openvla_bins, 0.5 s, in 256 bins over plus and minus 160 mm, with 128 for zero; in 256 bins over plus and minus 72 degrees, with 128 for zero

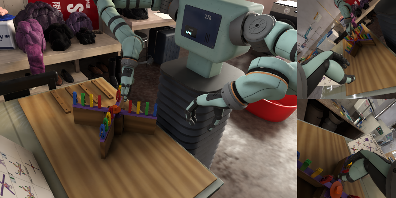R -86 -10 887, -10 82 56, -21 53 -82, 15, tips 13 20 105, 13 59 106, 5 36 62. L 140 64 581, -10 82 56, 85 36 -39, 31, tips 12 -18 104, 18 -61 105, 4 -62 105. Base. Camera 703, 9 -83 -55

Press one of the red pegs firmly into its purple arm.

136 129 149 130 108 115 49 128 128 128 128 128 128 128 128 128 128 128 128 128 128 128 98 128 128 128 128 128 128 128 128 128 128 128 128
